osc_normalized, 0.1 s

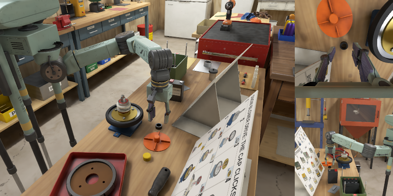R 742 -115 55, -1 0 -100, -97 24 1, 50. Base. Camera 856 -794 570, -20 83 -53, 98 22 -2

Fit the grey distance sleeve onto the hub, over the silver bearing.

[0.001, -0.001, -0.018, 0.000, 0.000, 0.000, 0.17, 0.000, 0.000, 0.000]
